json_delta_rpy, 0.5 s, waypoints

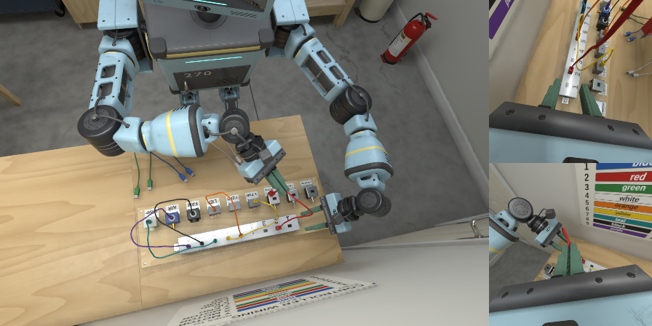R 579 110 1198, 70 50 -51, 58 -81 1, 3. L 656 211 1025, 1 -66 -75, -100 -2 1, 37. Base. Camera 706 -73 1847, -31 14 -94, 19 98 9

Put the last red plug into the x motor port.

{"right": {"position": {"x": -0.5, "y": -1.0, "z": 0.3}, "grip": 0.00}, "left": {"position": {"x": -54.9, "y": -19.7, "z": 50.0}, "rotation": {"roll": 0.3, "pitch": -0.1, "yaw": 11.3}, "grip": 0.51}, "base": {"forward": 0.0, "left": -0.4, "turn_left": 0.0}}
